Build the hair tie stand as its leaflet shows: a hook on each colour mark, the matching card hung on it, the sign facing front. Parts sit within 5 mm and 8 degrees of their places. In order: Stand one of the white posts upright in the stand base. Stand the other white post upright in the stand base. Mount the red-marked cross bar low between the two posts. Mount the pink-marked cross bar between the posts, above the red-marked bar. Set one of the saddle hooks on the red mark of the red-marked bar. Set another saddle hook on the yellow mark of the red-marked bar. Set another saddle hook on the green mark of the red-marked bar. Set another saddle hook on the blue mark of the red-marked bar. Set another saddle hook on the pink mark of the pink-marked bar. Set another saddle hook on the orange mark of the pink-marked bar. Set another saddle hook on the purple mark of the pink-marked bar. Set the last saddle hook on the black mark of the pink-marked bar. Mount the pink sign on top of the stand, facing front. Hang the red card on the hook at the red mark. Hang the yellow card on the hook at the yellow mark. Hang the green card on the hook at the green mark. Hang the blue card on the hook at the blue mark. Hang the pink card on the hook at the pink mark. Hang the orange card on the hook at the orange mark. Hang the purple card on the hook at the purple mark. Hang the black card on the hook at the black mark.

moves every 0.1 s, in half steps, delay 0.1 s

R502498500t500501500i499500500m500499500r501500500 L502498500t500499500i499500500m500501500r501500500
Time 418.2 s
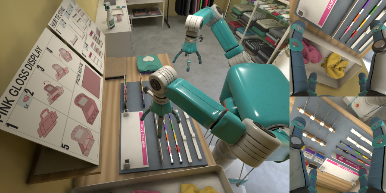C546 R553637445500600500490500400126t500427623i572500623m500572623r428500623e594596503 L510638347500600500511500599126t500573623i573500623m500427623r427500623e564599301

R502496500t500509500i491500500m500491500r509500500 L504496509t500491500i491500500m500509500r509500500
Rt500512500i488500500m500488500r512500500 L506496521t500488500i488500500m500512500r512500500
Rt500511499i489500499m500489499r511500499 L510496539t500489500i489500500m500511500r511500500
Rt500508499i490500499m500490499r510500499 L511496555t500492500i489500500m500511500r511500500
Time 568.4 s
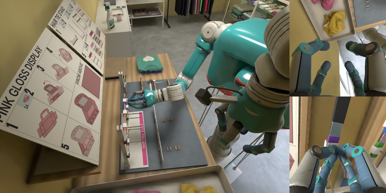C546 R477646379403526498524583450005t500490623i509500623m500509623r491500623e552667439 L543578294500600500444500583042t500528623i528500623m500472623r472500623e610550282

hold
hold
hold
hold
Ri501500500r499500500
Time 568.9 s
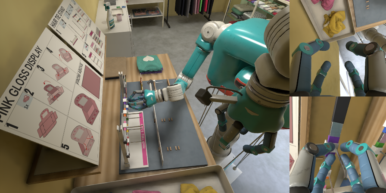C546 R477646379403526498524583450019t500484623i516500623m500516623r484500623e552667439 L543578294500600500444500583042t500528623i528500623m500472623r472500623e610550282

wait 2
R523492503
R546488505
R567486507
R580488514
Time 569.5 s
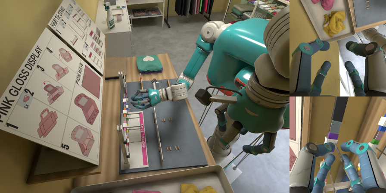C546 R483644380403526498524583450019t500484623i516500623m500516623r484500623e554668439 L543578294500600500444500583042t500528623i528500623m500472623r472500623e610550282

R575506538
R560524563500500498500
R545538581497500496500
R535546589497500496500
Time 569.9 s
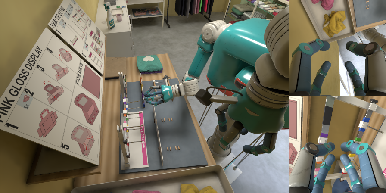C546 R497648390404527497525583449019t500484623i516500623m500516623r484500623e564671447 L543578294500600500444500583042t500528623i528500623m500472623r472500623e610550282

R529550592497502495500
R528548594497502495500
R526544597496500493500
R524542597496500493500
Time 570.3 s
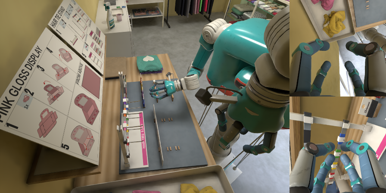C546 R504659410405531497528580448019t500484623i516500623m500516623r484500623e577670471 L543578294500600500444500583042t500528623i528500623m500472623r472500623e610550282

R522542600496502491500
R520540600496502489500
R519536600494500489500
R517534603493502487500
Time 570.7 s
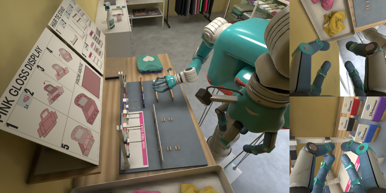C546 R508668431408538496534576445019t500484623i516500623m500516623r484500623e588658495 L543578294500600500444500583042t500528623i528500623m500472623r472500623e610550282

R517534603493502485500
R515534603492502483500
R517534603492502481500
R519536600492504481500
